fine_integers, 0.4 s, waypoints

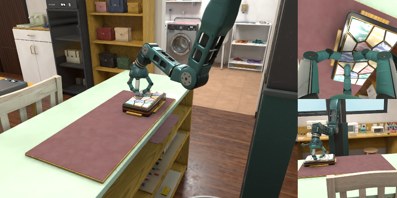R 481 -158 64, 0 0 -100, -98 19 0, 34, tips 0 -25 136, 22 13 136, -22 12 137. Base. Camera -40 799 506, 40 -83 -40, -90 -44 0
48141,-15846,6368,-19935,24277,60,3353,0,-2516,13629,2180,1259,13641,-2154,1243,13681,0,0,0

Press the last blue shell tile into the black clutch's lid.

48065,-15524,6529,-19939,24277,65,1565,0,-1731,13600,1364,753,13577,-1350,768,13574,0,2,-2
